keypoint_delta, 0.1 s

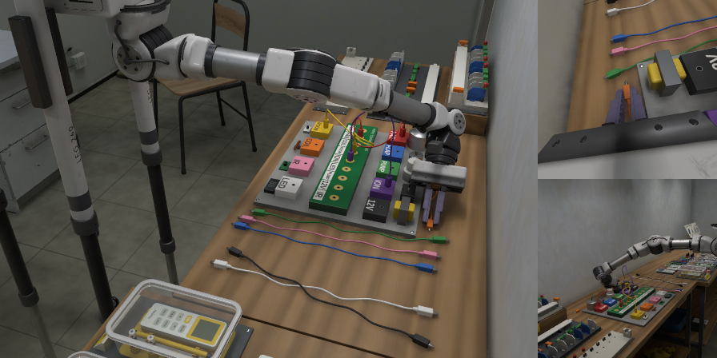R 345 665 850, -24 64 -73, -95 0 31, 11. Base. Camera 677, 0 55 83, 100 0 0

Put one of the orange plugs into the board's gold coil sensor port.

R501473499490500503510500497
